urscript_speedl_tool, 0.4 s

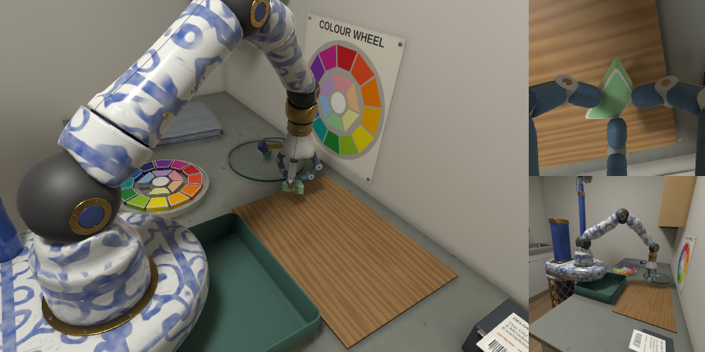R 96 536 765, 0 100 0, 27 0 96, 28, tips 0 -23 132, 19 11 132, -19 11 132. Base. Camera 614, 2 56 83, 100 -3 0

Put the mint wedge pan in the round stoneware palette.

speedl(in_tool([0.202, -0.045, -0.001, -0.02, 0.01, 0.31]), a=5)
rq_move(230)
set_thumb([0.000, 0.000, 0.000])
set_index([0.000, 0.000, 0.000])
set_middle([0.000, 0.000, 0.000])
set_base([0.000, 0.000, 0.000])
